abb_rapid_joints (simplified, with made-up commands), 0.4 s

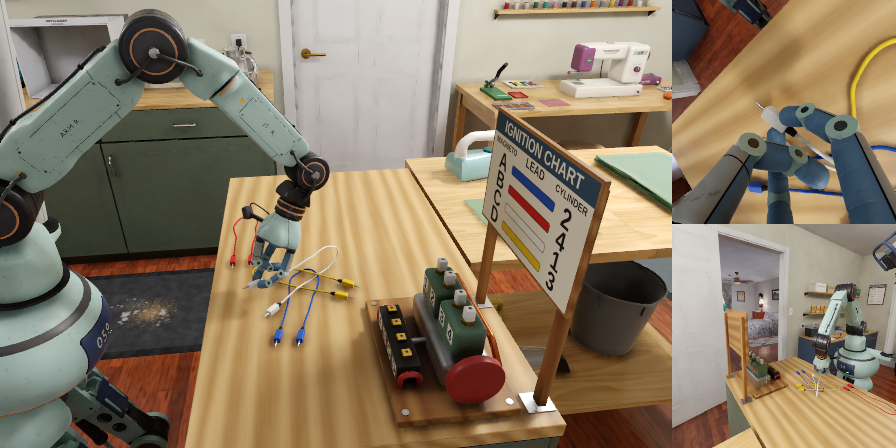R joints -10 39 97 -11 67 -7, 399 33 908, -44 -23 -87, 80 34 -49, 18, tips 0 28 103, 11 -3 144, -11 -2 144. Torso joints 292. Base. Camera 452 -806 1514, 11 86 -50, 99 -13 -1
MoveAbsJ [-9.9,38.7,96.6,-10.8,66.9,-6.7], v10, fine, tool0;
g_MoveTo 18.4;
Set_thumb [0.0,28.3,102.6];
Set_index [11.3,-2.6,143.6];
Set_middle [-11.5,-2.2,143.7];
Set_torso [292.4];
Set_base [0.0,0.0,0.0];

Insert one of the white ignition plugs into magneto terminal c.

MoveAbsJ [-18.7,28.2,102.3,-8.6,57.4,7.5], v300, fine, tool0;
g_MoveTo 20.5;
Set_thumb [0.0,28.5,102.6];
Set_index [-12.6,-4.2,130.6];
Set_middle [12.4,-4.6,130.8];
Set_base [0.0,0.1,0.0];
